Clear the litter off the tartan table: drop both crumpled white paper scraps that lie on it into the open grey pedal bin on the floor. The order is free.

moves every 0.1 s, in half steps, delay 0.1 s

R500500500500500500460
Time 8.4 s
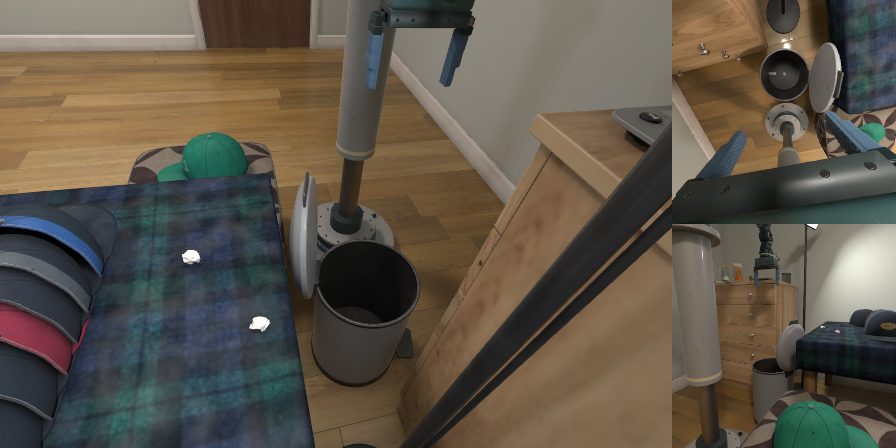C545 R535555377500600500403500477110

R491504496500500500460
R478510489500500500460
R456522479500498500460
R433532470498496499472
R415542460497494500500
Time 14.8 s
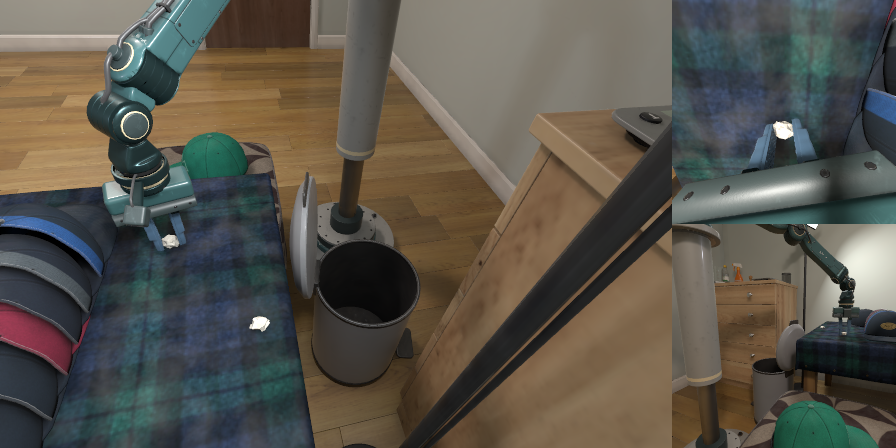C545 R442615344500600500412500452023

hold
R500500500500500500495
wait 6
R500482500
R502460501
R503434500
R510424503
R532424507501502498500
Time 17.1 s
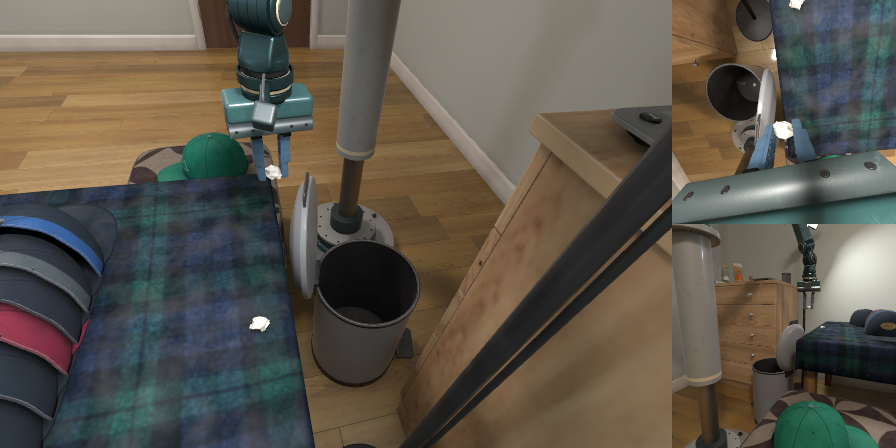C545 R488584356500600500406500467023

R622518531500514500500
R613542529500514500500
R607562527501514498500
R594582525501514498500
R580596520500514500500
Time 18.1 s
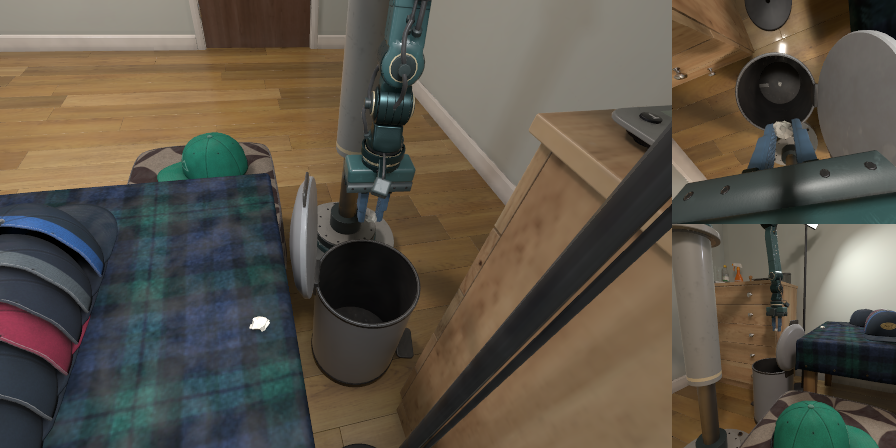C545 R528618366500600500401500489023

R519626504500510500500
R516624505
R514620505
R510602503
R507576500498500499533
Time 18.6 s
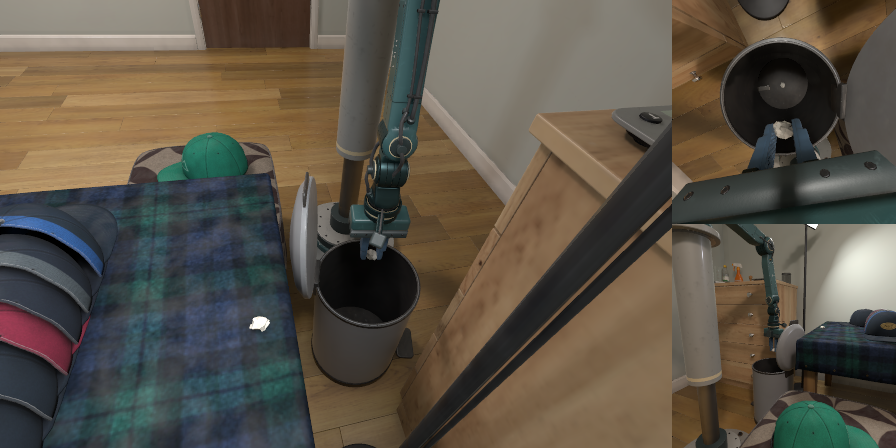C545 R533648368500600501400500494023

R504546501
hold
hold
R500500500
hold
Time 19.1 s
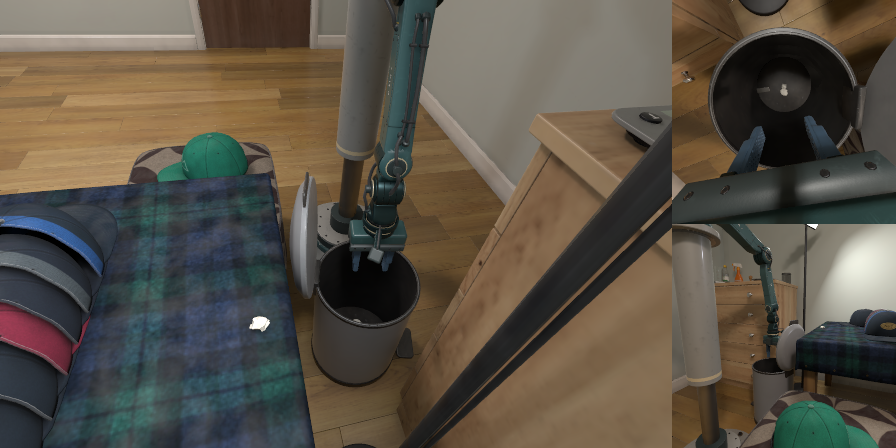C545 R534656368500600500400500494056

hold
hold
hold
R500480497
R496458495
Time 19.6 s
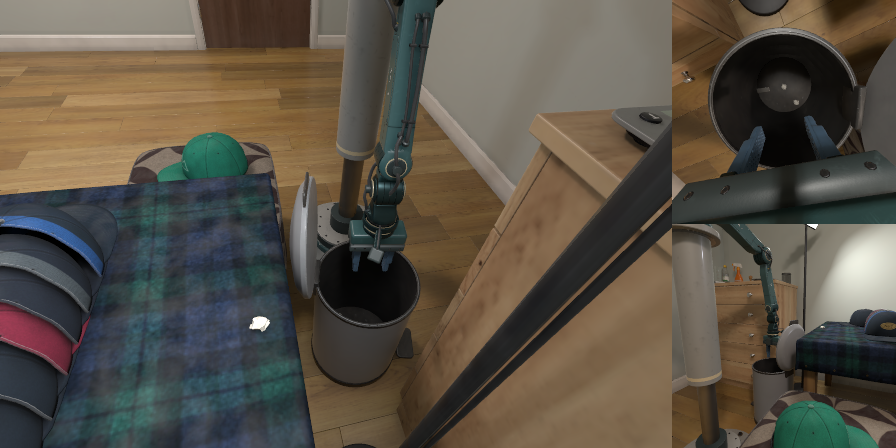C545 R533656368500600500400500494056

R493424490
R488402489
R486382482497500500500
R481378478493500500500
R475378469490500500500
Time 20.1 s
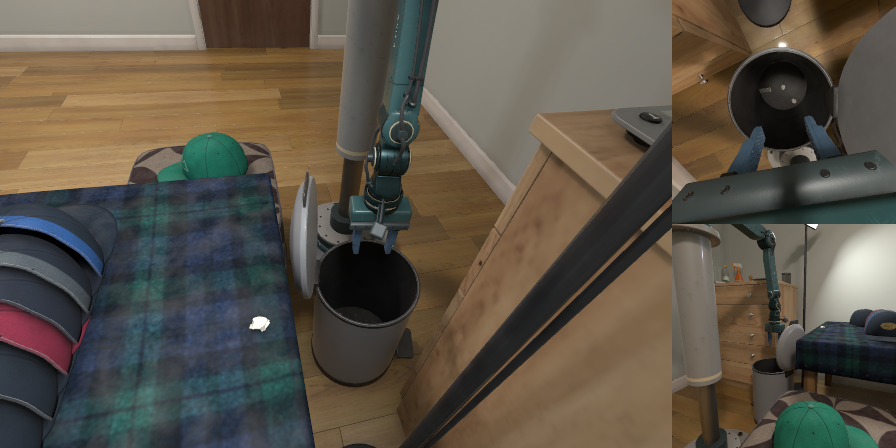C545 R531635365500600499400500494056

R469382465487500500500
R460386453487500500500
R451394446487500500500
R443408433486500499500
R433422425487500498500
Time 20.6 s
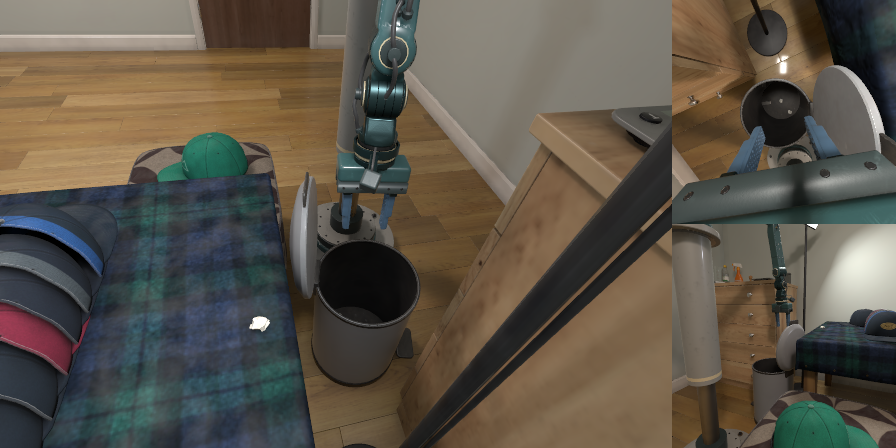C545 R522608355500599488400500494056

R426440415487500498500
R418456409487500500500
R414474404487500500500
R413488403486500499500
R413502403486500499500
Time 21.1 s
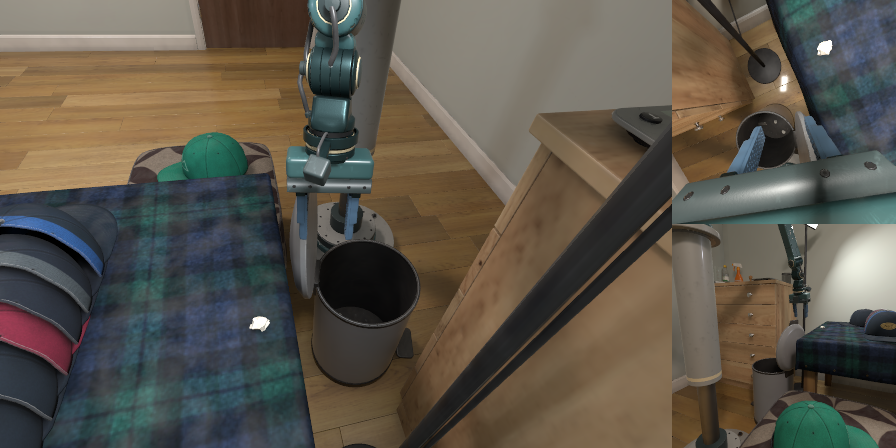C545 R504596334502597477400500494056

R416510405487500500500
R428522416490500500500
R440532430
R457542448
R476546465497500500500
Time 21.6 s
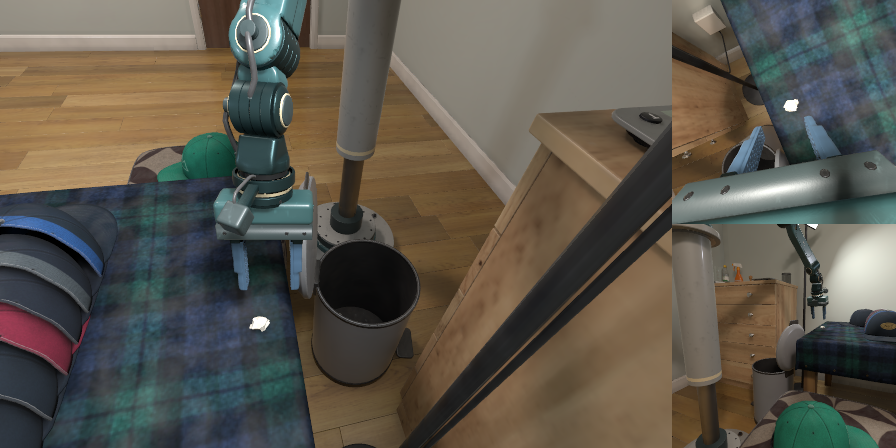C545 R487601314502595470400500494056

R490538483
R498522493
hold
hold
hold
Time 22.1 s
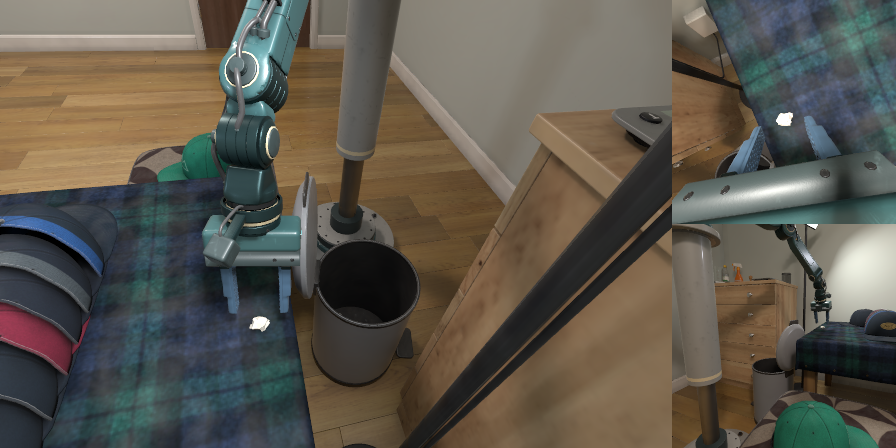C545 R485607310502595469400500494056

R502502497500514500500
R503504492500528500500
R504506491500536500500
R503508492500538500500
R501508496500538500500
R500510497500538500500
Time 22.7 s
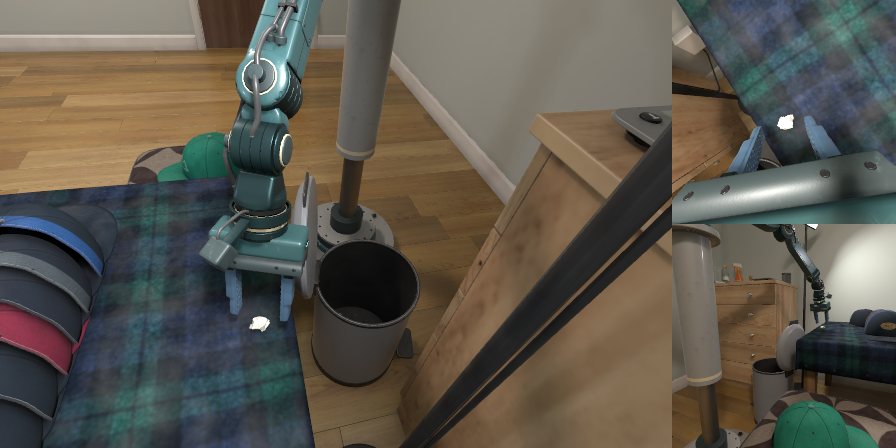C545 R485608309496595469401500514056

R497510498500538500500
R496512499500538500500
R496512499500536500500
R498514499500534500500
R498520499500522500500
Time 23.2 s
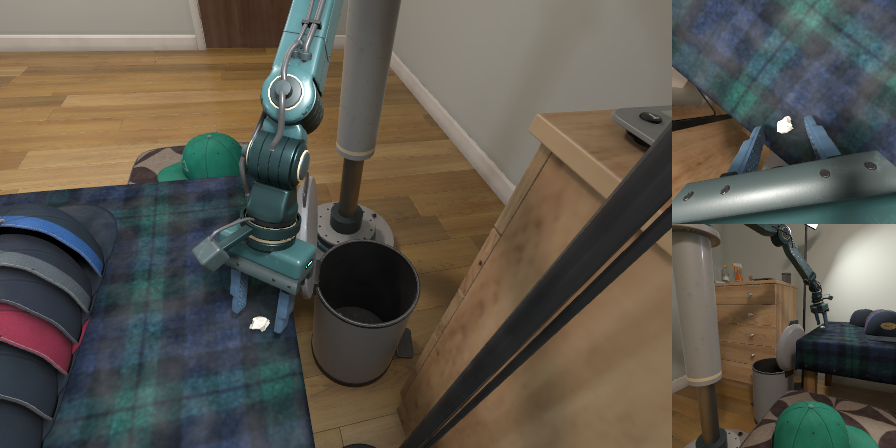C545 R485610309487595472410501544056

R497520498
R497516498
hold
R500502500
R500500500500500500462
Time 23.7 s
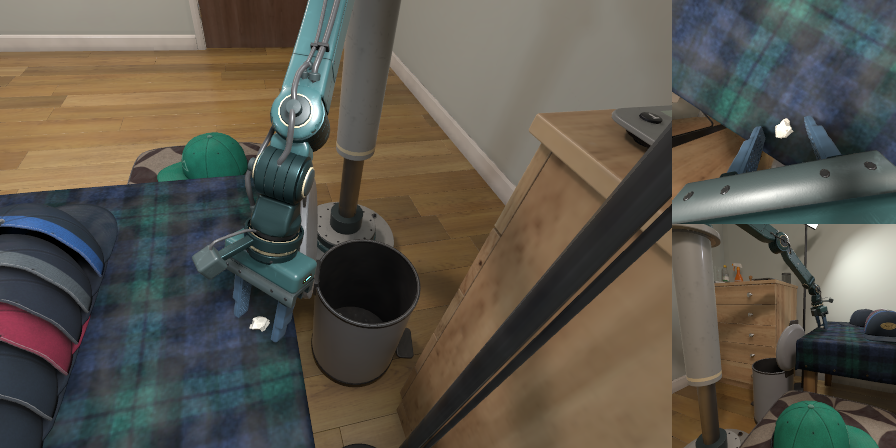C545 R484614308484595474415501553056

hold
hold
hold
hold
hold
hold
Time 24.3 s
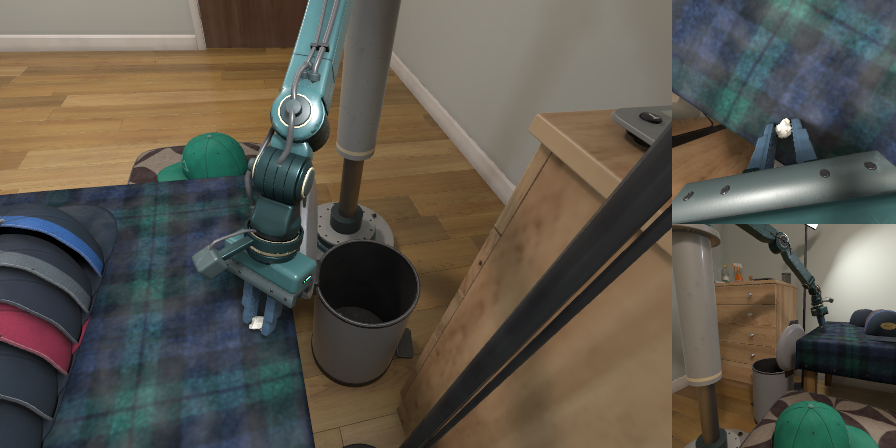C545 R484614308484595474415501553022

hold
R502482504
R504460505
R508436509
R512430517
R528438536503498500500
R544452555506496499500
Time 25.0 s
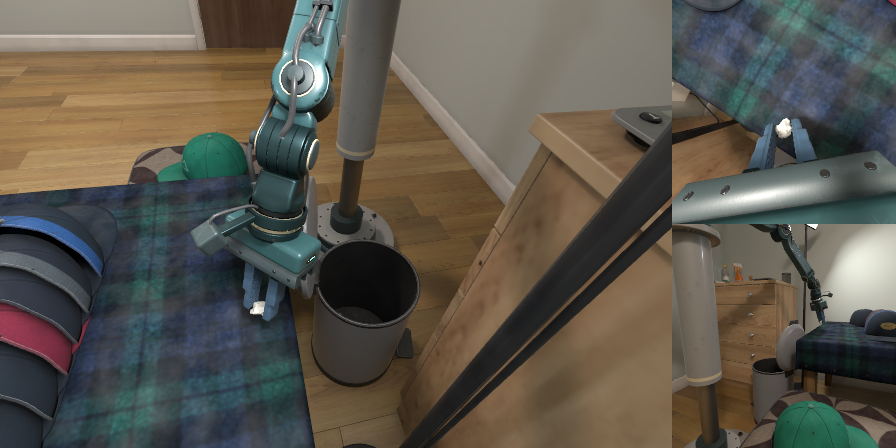C545 R486604310484595473415501553022

R564474575510494497500
R574488588511492496500
R584502598512490494500
R585510600512490494500
R585520600514490495500
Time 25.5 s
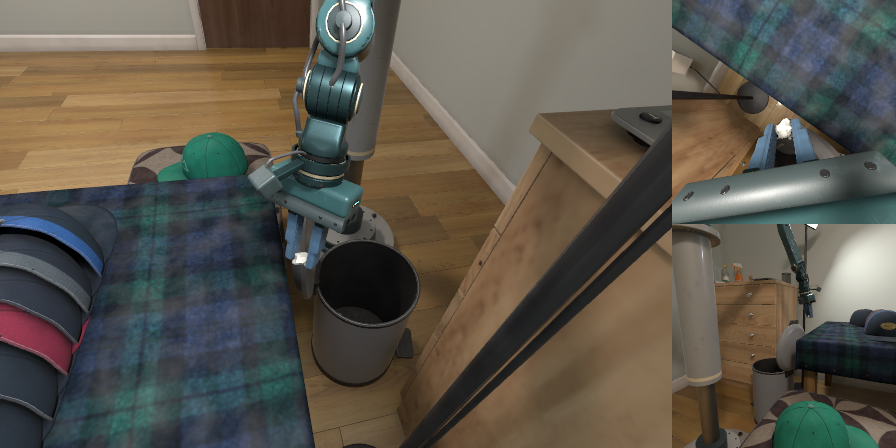C545 R500598327488597478412500548022

R583530596514490495500
R581546593512488494500
R576558589512488494500
R570572584512488494500
R562584574512490494500
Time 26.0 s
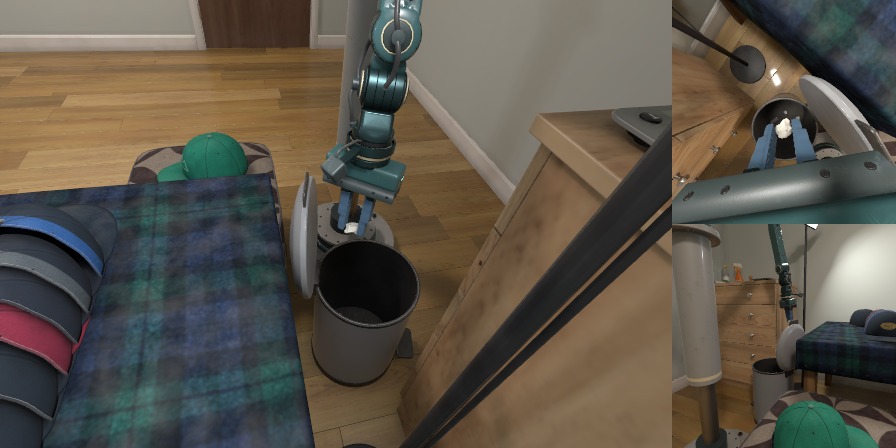C545 R519606350493599487408499540022

R553598562512490494500
R545608553512490494500
R535616543512490494500
R528620533511492496500
R519620522505494496500
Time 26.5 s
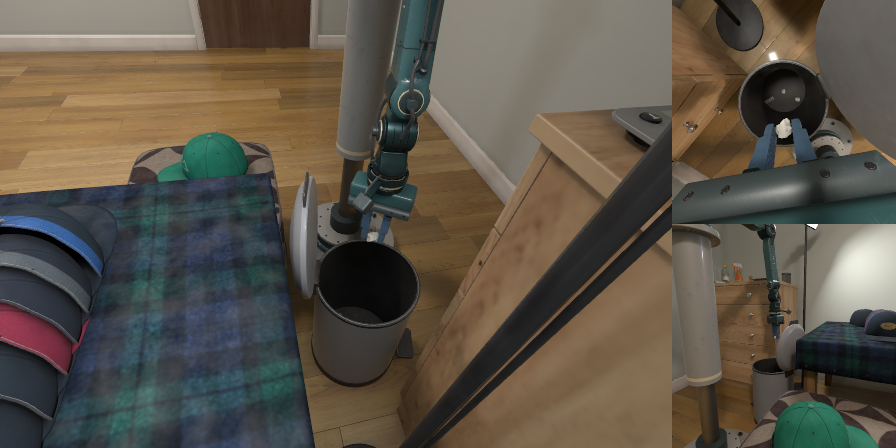C545 R531629365498600497405499532022

R512616514
R506598509501498498500
R503572502500500500533
R500540500
R500516500
